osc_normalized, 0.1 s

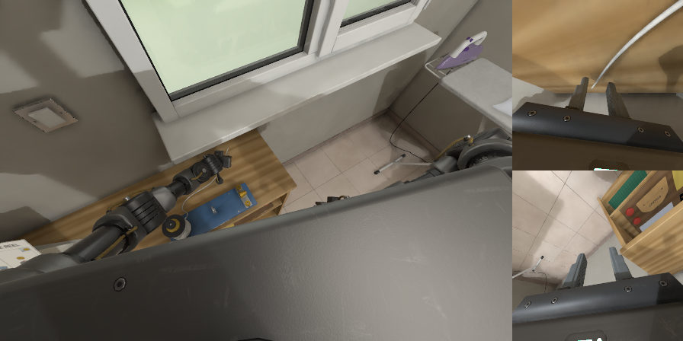R 242 -311 114, 31 -3 -95, 31 95 8, 40. L 615 26 24, 60 -23 -77, 36 93 0, 32. Base. Camera 111 -15 848, 43 -10 -90, -24 -97 0

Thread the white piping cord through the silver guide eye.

[0.000, 0.000, 0.000, 0.000, 0.000, 0.000, 0.27, -0.003, -0.006, -0.008, 0.000, 0.000, 0.000, 0.42, 0.000, 0.000, 0.000]
